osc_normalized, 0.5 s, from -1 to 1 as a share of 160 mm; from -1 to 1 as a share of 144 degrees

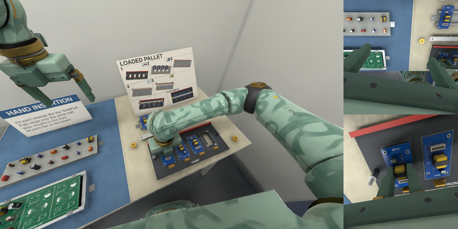R 345 -22 42, 0 0 -100, 20 -98 0, 23. L 456 243 288, 0 0 -100, 0 -100 0, 110. Base. Head -10 50. Camera 153 -13 521, 63 -11 -77, -17 -98 0

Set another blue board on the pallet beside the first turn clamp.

[0.005, -0.001, -0.057, 0.000, 0.000, 0.000, 1.00, 0.000, 0.000, 0.000, 0.000, 0.000, 0.000, -1.00, 0.000, 0.000, 0.000, 0.000, 0.000]
